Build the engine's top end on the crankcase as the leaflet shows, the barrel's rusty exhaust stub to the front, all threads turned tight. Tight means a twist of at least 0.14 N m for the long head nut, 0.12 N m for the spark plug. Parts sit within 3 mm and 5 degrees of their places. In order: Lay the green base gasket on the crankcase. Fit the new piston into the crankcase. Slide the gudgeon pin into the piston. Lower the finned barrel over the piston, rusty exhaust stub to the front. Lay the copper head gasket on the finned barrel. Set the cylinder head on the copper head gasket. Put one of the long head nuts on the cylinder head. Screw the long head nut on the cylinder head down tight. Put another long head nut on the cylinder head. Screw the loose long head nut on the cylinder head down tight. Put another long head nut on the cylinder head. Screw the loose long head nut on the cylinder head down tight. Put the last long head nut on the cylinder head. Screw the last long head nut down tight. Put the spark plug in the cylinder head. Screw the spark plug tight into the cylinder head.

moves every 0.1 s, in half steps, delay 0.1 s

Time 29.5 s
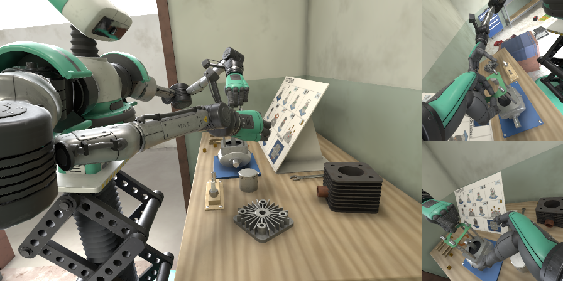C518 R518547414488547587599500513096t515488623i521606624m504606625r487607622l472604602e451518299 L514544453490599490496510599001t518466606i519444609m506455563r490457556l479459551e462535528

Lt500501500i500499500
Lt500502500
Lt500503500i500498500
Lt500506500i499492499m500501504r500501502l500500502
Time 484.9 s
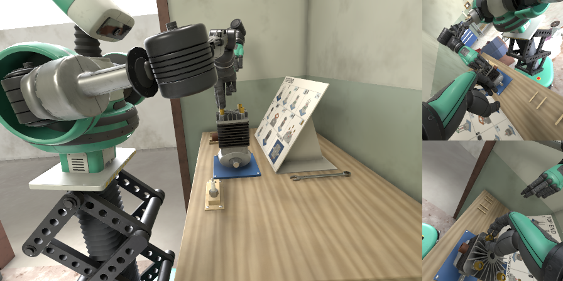C518 R506536451500600499491501600014t515533625i523562626m507562625r490540566l479539560e490502349 L520519507500600499533501594020t515470624i524435626m507436625r490460566l479461559e456499540

Rt501505498i500496499m500498499r500500499l500500499
R500498500500496500500t502514495i499493497m499495497r500500498l500500498
R499498498500506500500t502518493i499492496m499494496r500500497l500500497
R498498501500542500500t502516494m500495498r500500497
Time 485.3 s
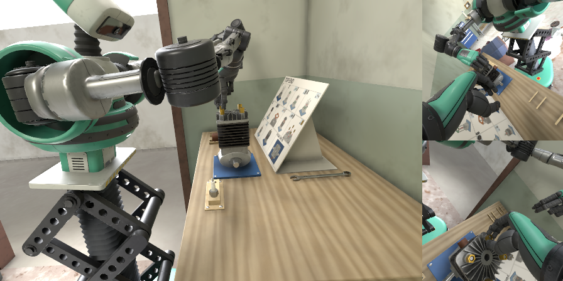C518 R507536452500600500465500593005t515537624i524559625m506556623r490540565l479539558e491505353 L520519507500600499533501594020t515470624i524435626m507436625r490460566l479461559e456499540

R496498501500578500500t503519492i498489496m500496498r500500497l501500497e486456452
R494496502500596500500t504522491i497487496m500495498r500500497
R494494502500600500500t505522491r500500497l500500498
R495494504502602499500t508521491i497487495m500496498r500500497l500500498
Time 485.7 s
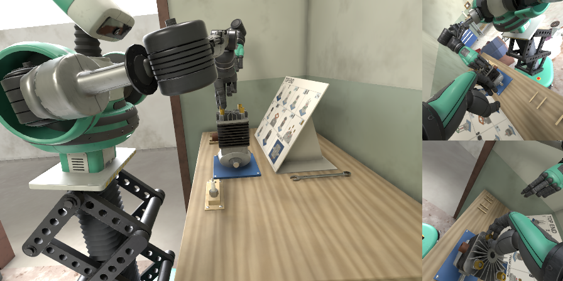C518 R506537451500600499510501600001t511539623i524558625m506553622r490540562l479540555e489498346 L520519507499600499533501594020t515470624i524435626m507436625r490460566l479461559e456499540

R495494506502602499500t510518493i497489496l500500498
R495492506500602500500t508515495i497492497m500496499r500501498l500501498
R495492506500602500500t509513496i498494497m500497499r500501498l500501498e488434566
R493492506499602498500t510511497i498494498m500497499e487440583
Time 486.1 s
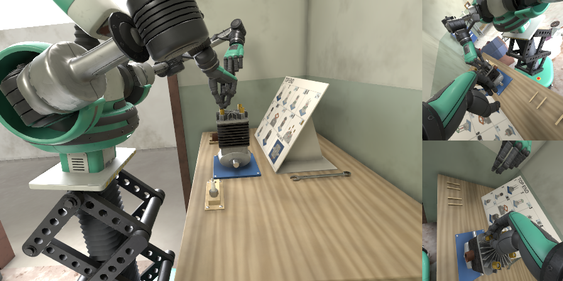C518 R506536451499600500580501561000t506540622i524557625m506554623r491540558l479540553e485481353 L520519507499600499533501594020t515470624i524435626m507436625r490460566l479461559e456499540

R492490507499596498500t507507498i499496498m500499499e488454585
R492492507499562498500t502502500i499499500m500499500
R495494506t500498500i499500500m500499499r500500501l500500501
R497496505500504500500t500497500i500501500m500499499
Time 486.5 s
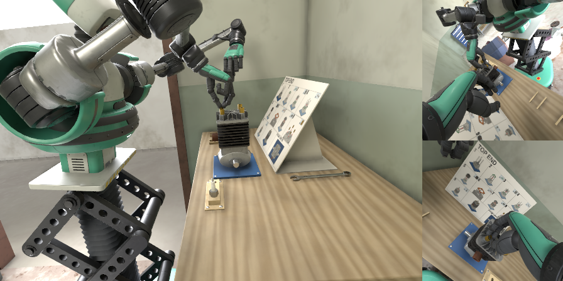C518 R506535451500600500599500510001t506542622i524558626m506557625r491540557l479541552e484476364 L520519507500600499533501594020t515470624i524435626m507436625r490460566l479461559e456499540

Rt500496501i500501500m500500499
Rt500496500i500502499m500501499
Rt502493501i500506500m500505500r500500501l500499501
Rt505493501m500507500r500500502l501498503
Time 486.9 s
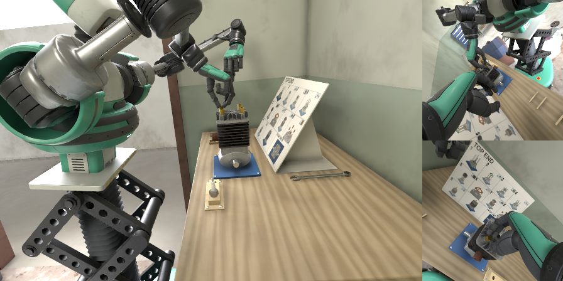C518 R506535452500600500600500510007t506537622i524560625m506559624r491540558l478541553e484476364 L520519507500600499533501594020t515470624i524435626m507436625r490460566l479461559e456499540

Rt506494502m500508501r499501504l501498503
Rt506496501i500501500r499500504l501499503
Rm500500501r500500504l500500502
R499500498r500499503l500500502
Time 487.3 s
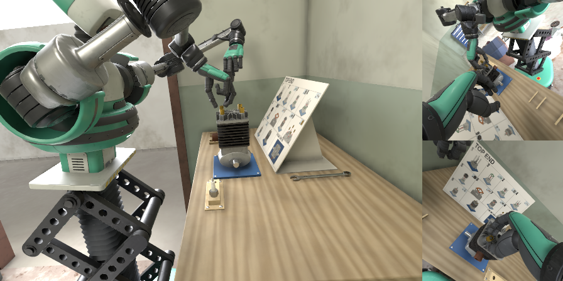C518 R505535452500600500599500510020t512530624i524565626m506567625r490540562l479538556e484476365 L520519507500600499533501594020t515470624i524435626m507436625r490460566l479461559e456499540

Rt501500500r500500502
Rm500499500r500500502l500500502
hold
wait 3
R502500499500460500500
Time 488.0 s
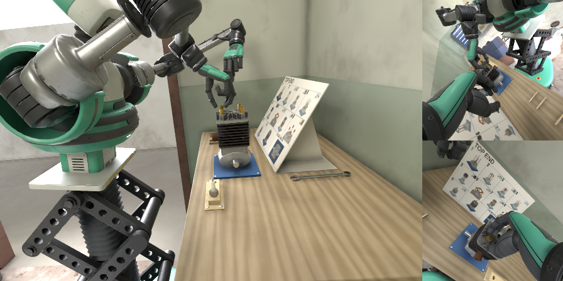C518 R505535452500600500599500510020t514530624i524564625m506565625r490540566l478539559e484476364 L520519507500600499533501594020t515470624i524435626m507436625r490460566l479461559e456499540

R502502499500418500500e508528429
R503502495500400500500
R503502495500398500500
R503502497502398499500
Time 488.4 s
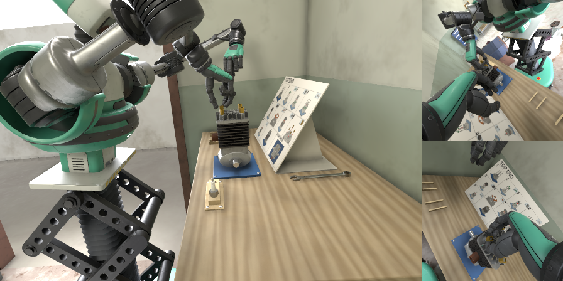C518 R506536452499600499579501561020t514530624i524564625m506565625r490540566l478539559e486484350 L520519507500600499533501594020t515470624i524435626m507436625r490460566l479461559e456499540

R504502499502398499500
R504502499502400499500
R502502501502400499500t501502500i500497500m500497500
R502500501502398499500t501504500i500495500m500495500e518558532
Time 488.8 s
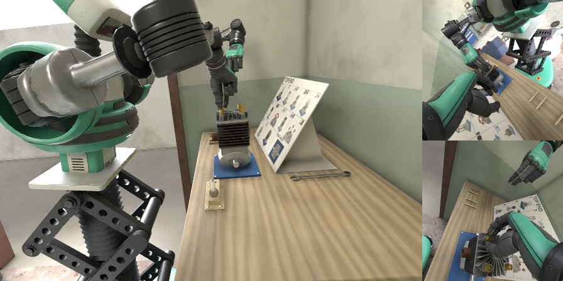C518 R506536452500600499527501596020t514530624i524564625m506565625r490540566l478539559e488494345 L520519507500600499533501594020t515470624i524435626m507436625r490460566l479461559e456499540

R502500501502404499500i500495500m500495500
R500500500502438499500t500503500i500495500m500495500
Rt500503500i500496500m500496500
Rt500503500
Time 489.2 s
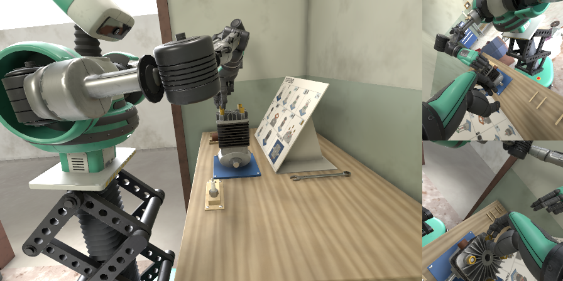C518 R506536452500600501465499594010t515534624i524559626m506558625r490540566l478539559e491505353 L520519507500600499533501594020t515470624i524435626m507436625r490460566l479461559e456499540

R499500498500506500500t500505499i499496499m500497499
R500500500498540501500t502516494i498490496m500493496r500500498l501501498
R500498500498578499500t503525489i497486494m499489494r500500497e484452455
R498496499499598498500t503519492i498489495m499493496r500500497l501501497
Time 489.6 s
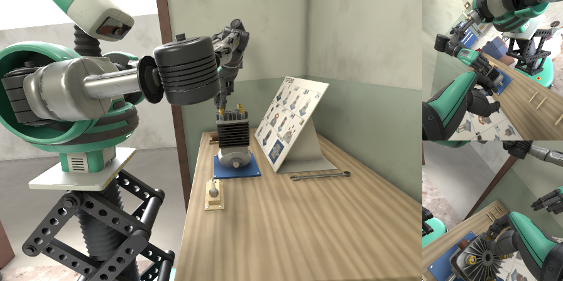C518 R506536452499600500475500597005t515536624i524557626m506555624r490540566l479539559e491504351 L520519507500600499533501594020t515470624i524435626m507436625r490460566l479461559e456499540

R496496499502600499500t504519493i497488496m500493497r500500497
R495494504502600501500t507519493i497486495m500498500r500500497l500500498
R495494506501602502500t509519492r500500497l500500498
R493494506500602500500t510516494i497488495m500497499r500500497l500500498e485426546
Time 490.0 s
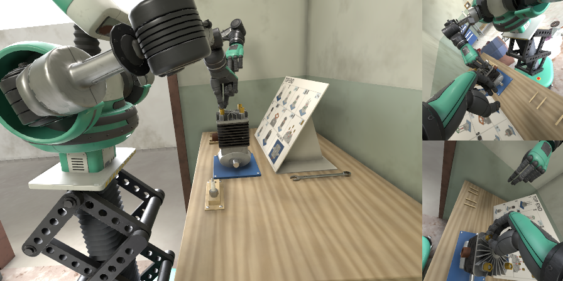C518 R506536451500600500544500590000t510539623i525557626m506551623r490540562l479540556e487490345 L520519507499600499533501594020t515470624i524435626m507436625r490460566l479461559e456499540

R493494506500602500500t511513496i496492497m501498500r500500497l500501498e486432565
R493494506500602500500t506509498i497495498m501497499l500501498e487444581
R496494507500596500500t505508498m500496498e489460589
R493496506500562500500t505504498i499497498m500499498r500500501l501499501
